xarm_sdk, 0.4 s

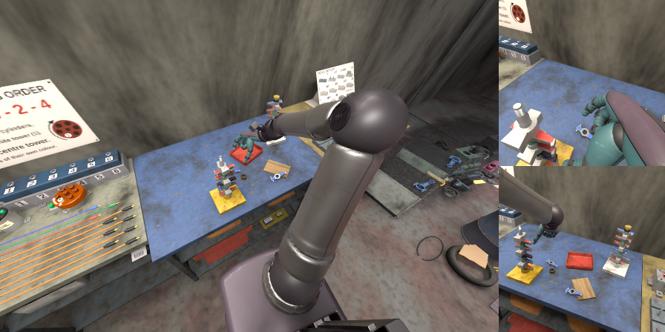R 540 -16 1108, -12 49 -87, 97 24 0, 50, tips 15 2 124, 15 91 126, 7 43 74, -10 40 66, -21 39 60. Base. Head -19 48. Camera 16 126 1638, 63 -22 -75, -33 -94 0
arm.set_servo_cartesian([540.1, -15.6, 1107.8, 179.8, -30.0, 104.0])
arm.set_gripper_position(446)
arm.move_thumb(15.3, 2.0, 124.1)
arm.move_index(15.3, 91.5, 125.6)
arm.move_middle(6.6, 43.2, 73.8)
arm.move_ring(-9.8, 39.9, 65.9)
arm.move_little(-21.4, 38.8, 59.7)
base.move(0.0, 0.0, 0.0)
head.move(-19.5, 48.3)

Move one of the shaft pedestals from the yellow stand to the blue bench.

arm.set_servo_cartesian([507.0, 50.9, 1127.0, 180.0, -30.1, 103.9])
arm.set_gripper_position(443)
arm.move_thumb(15.2, 2.1, 124.1)
arm.move_index(15.3, 91.7, 125.5)
arm.move_middle(6.6, 43.2, 73.9)
arm.move_ring(-9.8, 39.9, 66.1)
arm.move_little(-20.8, 39.3, 59.8)
head.move(-19.4, 48.3)
